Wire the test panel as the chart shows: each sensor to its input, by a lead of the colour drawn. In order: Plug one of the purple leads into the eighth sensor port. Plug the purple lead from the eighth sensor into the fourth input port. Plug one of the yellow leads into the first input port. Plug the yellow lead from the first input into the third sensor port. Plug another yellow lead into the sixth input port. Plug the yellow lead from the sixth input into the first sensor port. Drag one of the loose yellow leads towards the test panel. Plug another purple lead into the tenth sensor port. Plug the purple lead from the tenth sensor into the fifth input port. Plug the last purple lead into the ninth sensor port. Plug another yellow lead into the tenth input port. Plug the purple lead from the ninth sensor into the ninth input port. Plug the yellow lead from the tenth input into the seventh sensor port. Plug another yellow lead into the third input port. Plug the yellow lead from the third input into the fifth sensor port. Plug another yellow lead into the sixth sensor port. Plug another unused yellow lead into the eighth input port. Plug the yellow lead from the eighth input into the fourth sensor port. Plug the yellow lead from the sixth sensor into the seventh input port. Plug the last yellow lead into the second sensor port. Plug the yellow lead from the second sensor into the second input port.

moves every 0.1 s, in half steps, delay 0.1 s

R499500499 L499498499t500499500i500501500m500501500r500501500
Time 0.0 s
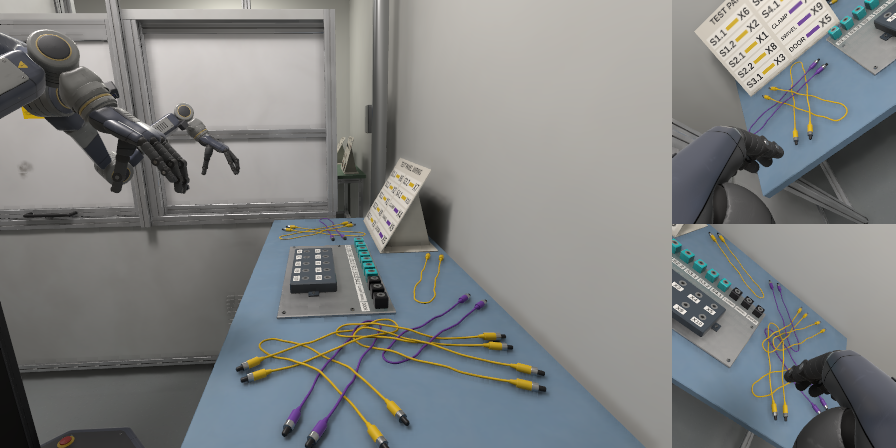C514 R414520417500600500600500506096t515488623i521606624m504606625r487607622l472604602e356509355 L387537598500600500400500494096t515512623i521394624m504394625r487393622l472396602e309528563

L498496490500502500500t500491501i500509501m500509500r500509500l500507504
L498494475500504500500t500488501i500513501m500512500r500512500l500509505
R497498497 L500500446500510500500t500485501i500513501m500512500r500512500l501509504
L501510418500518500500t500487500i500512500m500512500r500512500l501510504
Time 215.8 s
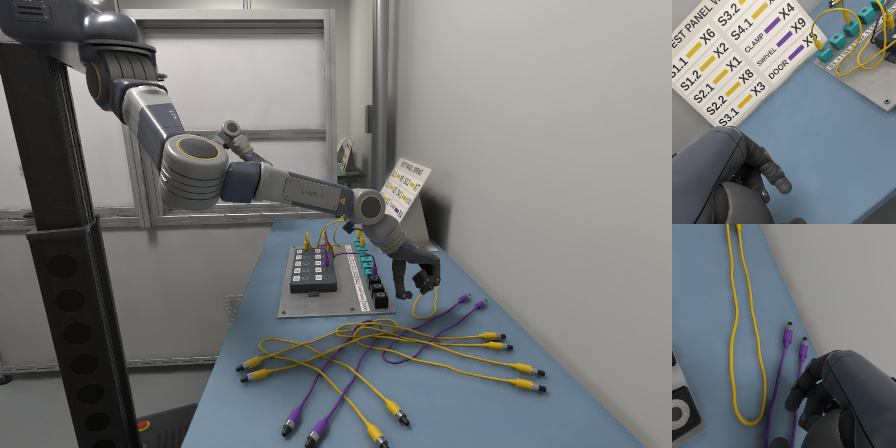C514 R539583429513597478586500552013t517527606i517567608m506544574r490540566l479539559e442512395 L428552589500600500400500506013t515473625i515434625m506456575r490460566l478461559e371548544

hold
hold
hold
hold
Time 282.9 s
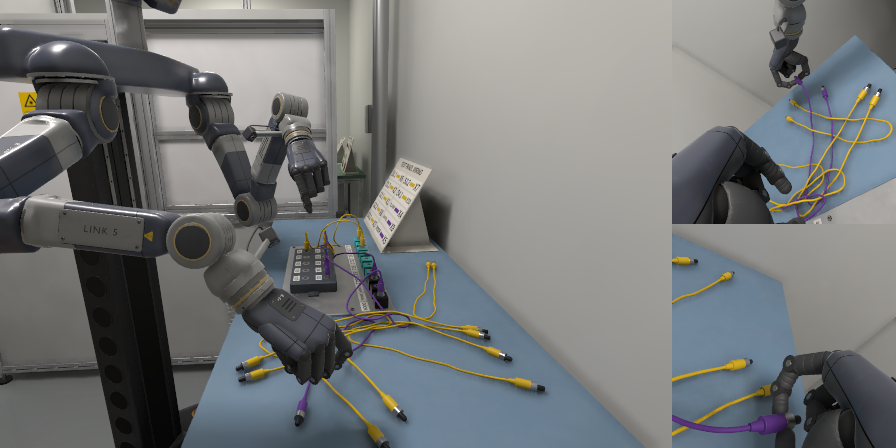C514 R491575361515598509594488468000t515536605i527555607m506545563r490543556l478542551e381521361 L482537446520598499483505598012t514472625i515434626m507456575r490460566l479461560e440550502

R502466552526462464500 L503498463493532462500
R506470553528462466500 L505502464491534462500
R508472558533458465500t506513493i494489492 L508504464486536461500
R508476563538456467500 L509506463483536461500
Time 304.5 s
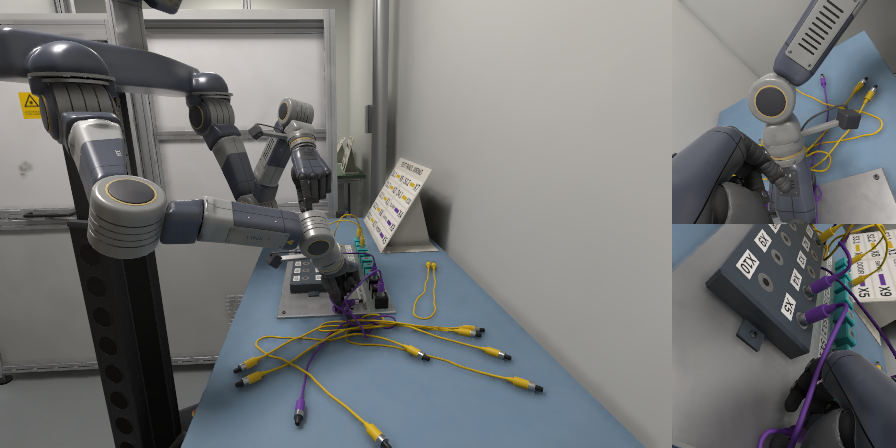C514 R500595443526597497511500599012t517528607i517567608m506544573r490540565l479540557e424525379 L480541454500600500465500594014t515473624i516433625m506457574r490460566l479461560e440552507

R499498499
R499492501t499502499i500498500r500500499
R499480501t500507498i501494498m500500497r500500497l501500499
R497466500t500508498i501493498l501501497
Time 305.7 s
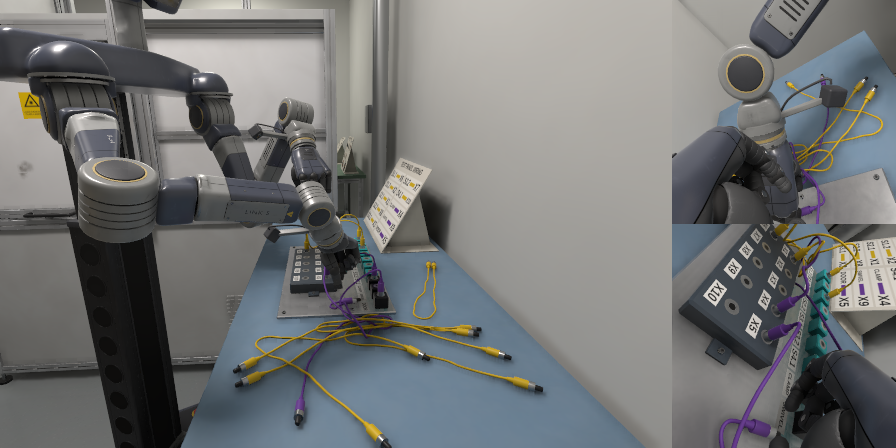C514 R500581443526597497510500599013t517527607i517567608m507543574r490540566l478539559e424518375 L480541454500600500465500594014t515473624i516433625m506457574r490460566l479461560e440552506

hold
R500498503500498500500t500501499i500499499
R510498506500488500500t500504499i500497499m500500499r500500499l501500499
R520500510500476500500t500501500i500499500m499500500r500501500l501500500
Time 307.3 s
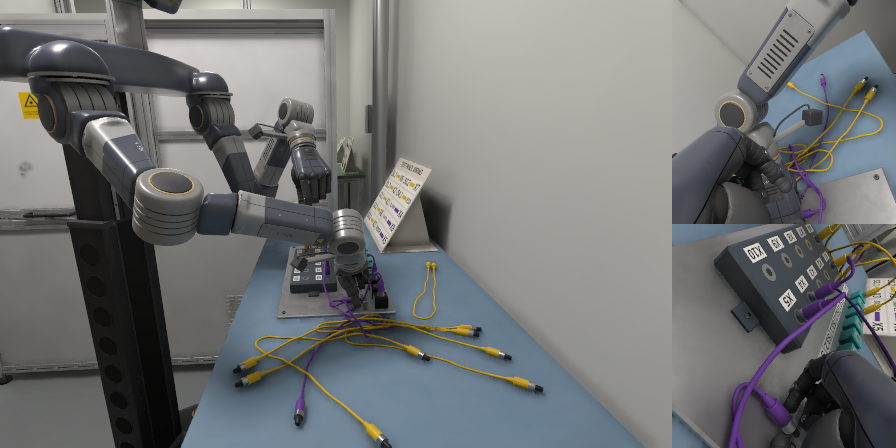C514 R507594446526597504483500599010t517529606i518564607m506543574r490540566l478539559e434524389 L480541454500600500465500594014t515473624i516433625m506457574r490460566l479461560e440552507

R497504500
R497506500i499501501
hold
hold
Rt500505500i500496501
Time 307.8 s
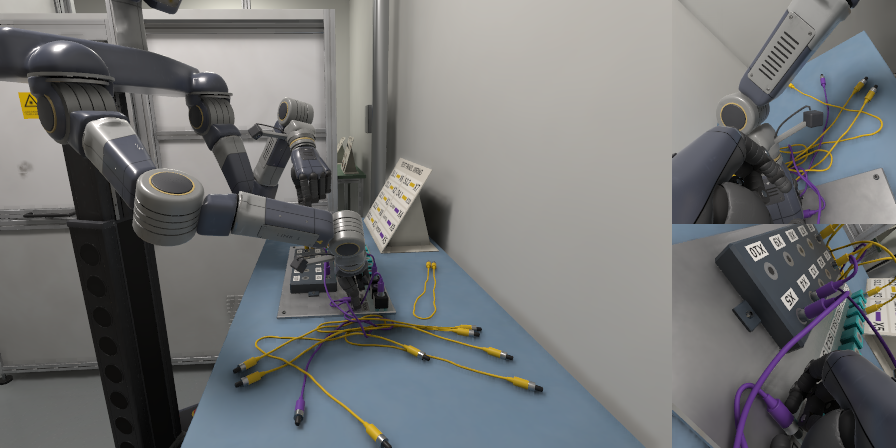C514 R507595446526596504483500599009t517529606i518564607m506543574r490540566l478539559e434524389 L480541454500600500465500594014t515473624i516433625m506457574r490460566l479461560e440552507

hold
R499506499t501504500
Rt501502500i500496501
Rt501498500i500500501
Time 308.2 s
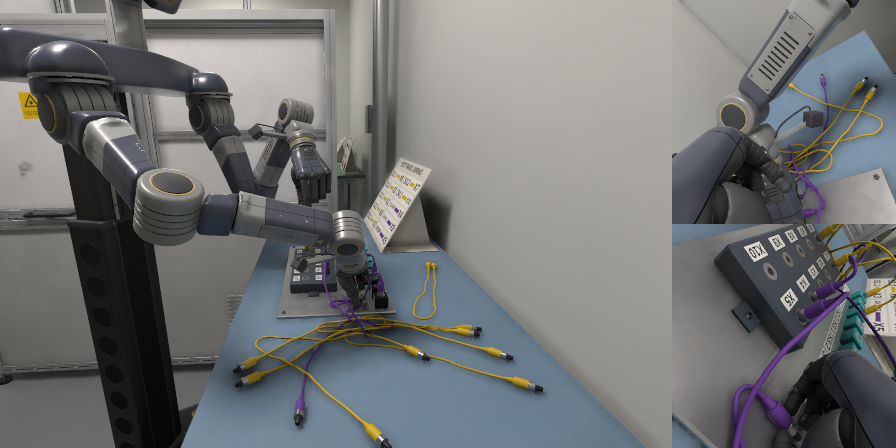C514 R507595446526596504483500599004t517533606i518561607m506543574r490540566l478539559e434524389 L480541454500600500465500594014t515473624i516433625m506457574r490460566l479461560e440552507

Rt501501499i500497500m500500499r500500499l501500499
Rt501505497i501494498m500500497r500500497l501500497
Rt501507497i501493497
R497506497500500500500t501507497m500500497r500500497l501500497
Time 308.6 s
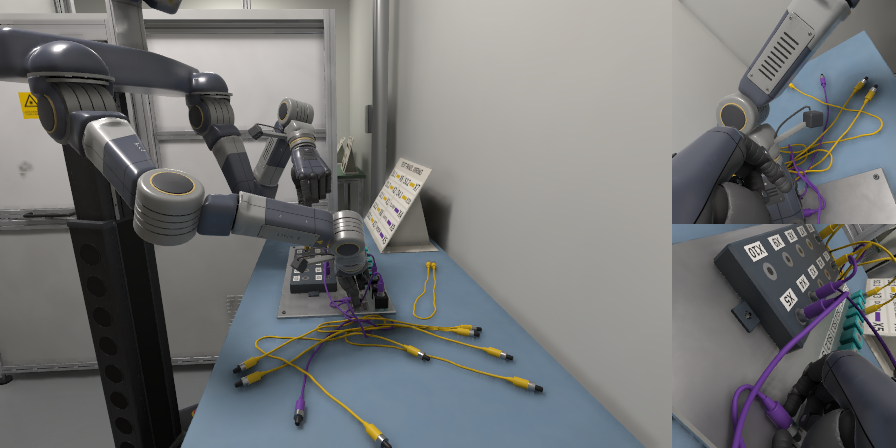C514 R507595446526596504483500599003t517533606i518560607m506543573r490540565l479539559e434524389 L480541454500600500465500594014t515473624i516433625m506457574r490460566l479461560e440552507

Ri501494498m500500497r500500497
R497504497m500500497r500500497l500500498
Rm500500497r500500497l500500498
R497500497i501493498m500500497r500501497l500500498
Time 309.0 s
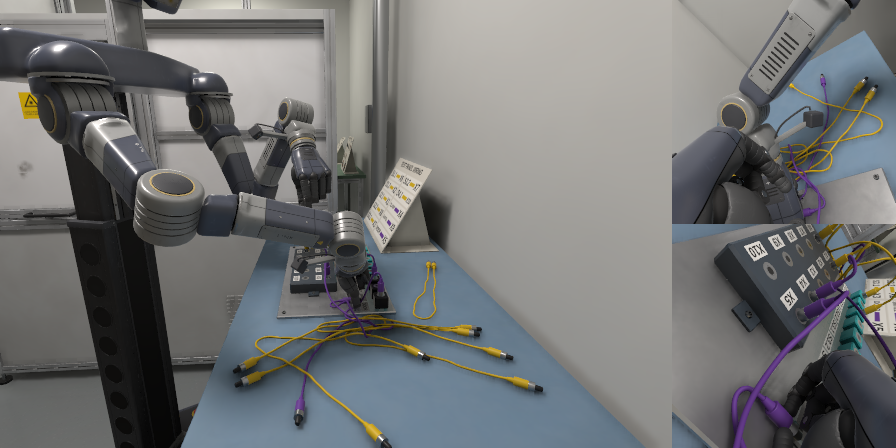C514 R507595446526596505483500599001t517535605i518559606m506543569r490540561l479539555e434524389 L480541454500600500465500594014t515473624i516433625m506457574r490460566l479461560e440552507

R497494497
R499482499m500500497r500501498l500501498
R499470501t501506498i501494498
R499464501t501503499i501496499m500501498r500501498
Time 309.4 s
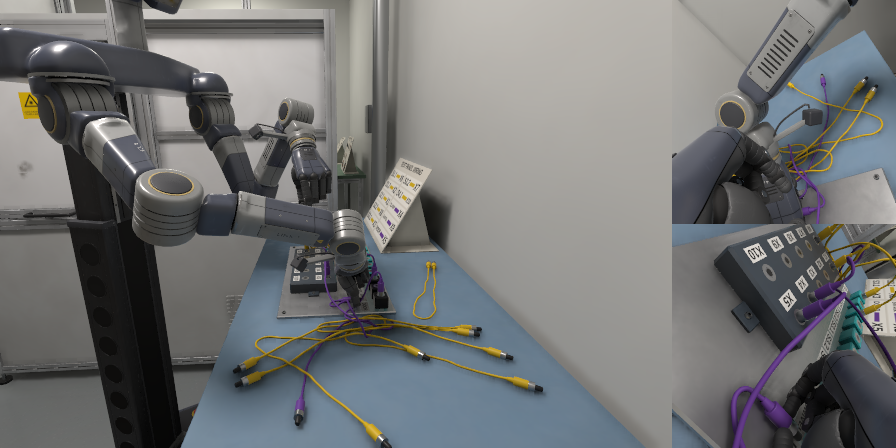C514 R507593445526597504483500599001t517535605i518558607m507543565r490541558l479540553e434524388 L480541454500600500465500594014t515473624i516433625m506457574r490460566l479461560e440552506

R496462502i501497499r499502499l500501500
R497472500m500501500r499502500
R499488501i500496498m500500501
Rr500500501
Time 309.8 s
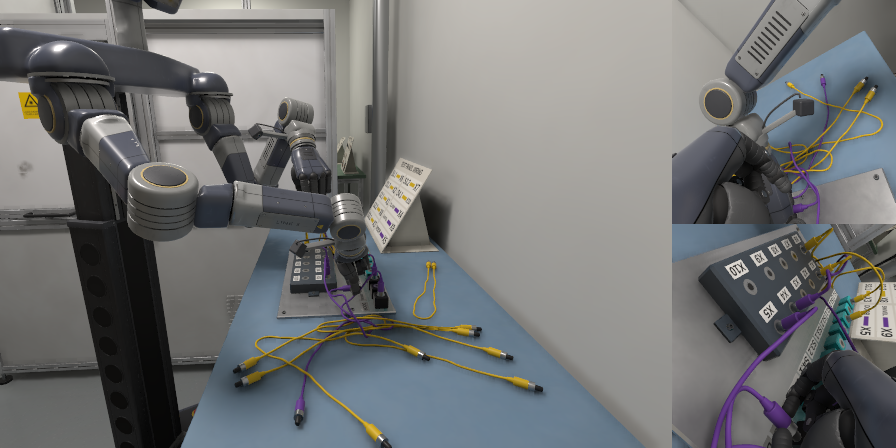C514 R507586445526596504483500599002t518534606i519559608m507544563r490542557l478541552e433521386 L480541454500600500465500594014t515473624i516433625m506457574r490460566l479461560e440552506

hold
hold
R497490500t500506498i501494497 L499492501500502497500
R497476500m500501499r500501499e505484494 L500484500
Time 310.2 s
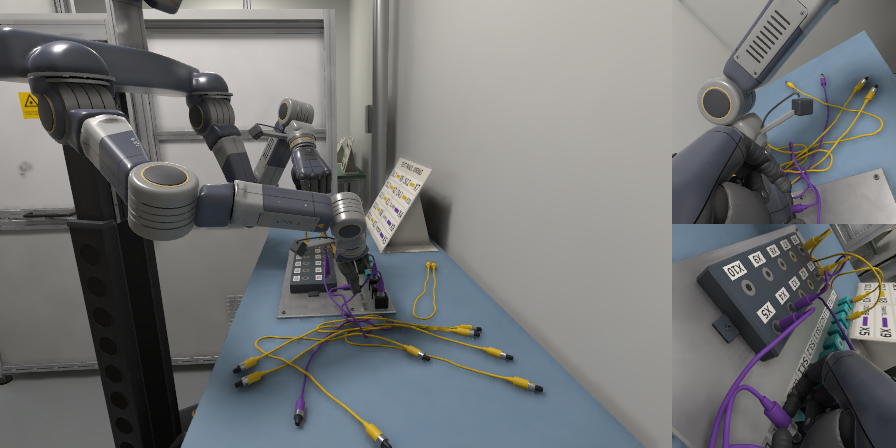C514 R507586446526597504483500599002t518534606i518559608m507544564r490542558l478541552e433521386 L480541454500600500465500594014t515473624i516433625m506457574r490460566l479461560e440552507

R499458501506506505500l500500499e507478493 L504478498504508490500
R501444501514514515500t501506497i501494497 L508480497507518477500
R504442501526522525500m500500499r500500499 L511486496509524465500
R506446500536530532500 L511490496510528458500
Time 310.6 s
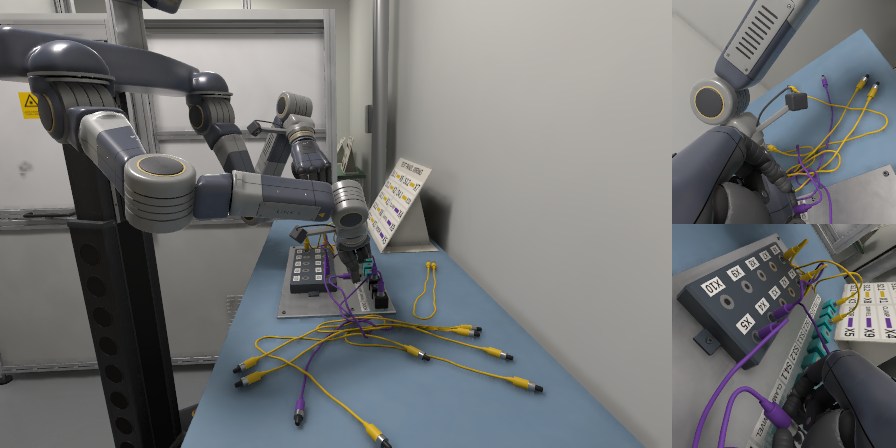C514 R507578446521597508488494599002t517534606i518558608m506545563r490543557l478541551e434517384 L481537454509600503472500596014t515473624i516433625m506457574r490460566l479461560e442550505

R503456500543534533500t501507497i501493497 L514496496507532456500
R503464497547536531500t501506497i501494497 L514500496503534454500
R501472499551536527500t501507497i501493497e471540496 L514504499501532453500
R500476500555538522500t501506497i501494497l500501500e460550497 L514506499499532453500
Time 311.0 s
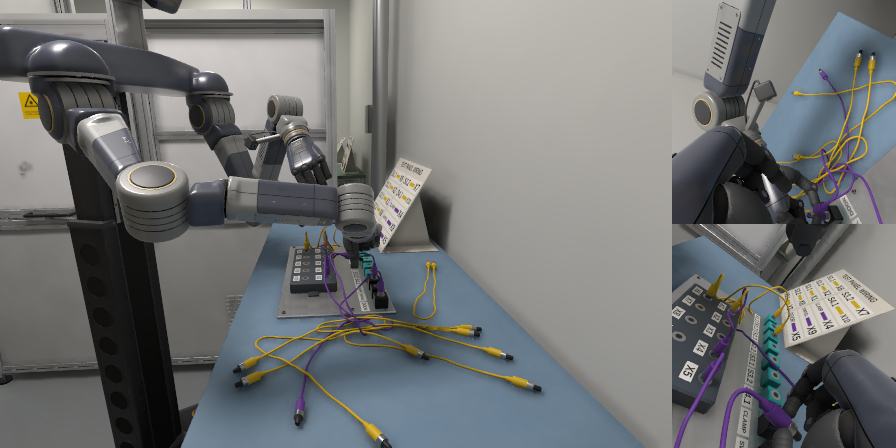C514 R507568446503593536517464592002t517535606i518558608m507545563r490543556l478541551e431522384 L486536452542591502495500600014t515473624i516433625m506457574r490460566l479461560e441552510

R499478499555538516500t501507497i501493497e451560502 L516510500496532454500
R497480500553536512500e445566510 L520514502494530455500
R496486502549532508500e446566519 L523520501492528461500
R496490502544528504500e451560526 L523524499491524465500
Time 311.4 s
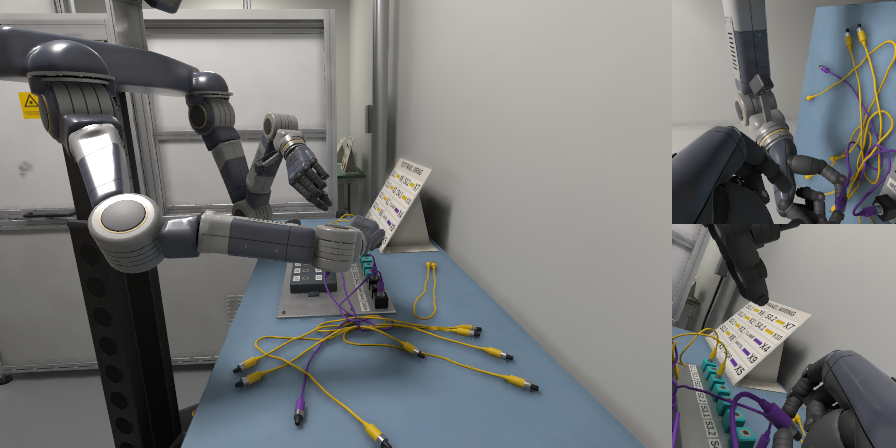C514 R508562447506571570546436561002t517535606i518558608m507545563r490543556l478542551e420534384 L491537451569571487519500598014t515473624i516433625m506457574r490460566l479461560e432558519

R497490503537524501500t502506497i501494497e459548528 L524528497493518475500
R498492506530520500500e469538526 L524530497496512486500
R498492506521514497500e480528522 L518526497498506493500
R498494509513506498500e490518520 L511520496
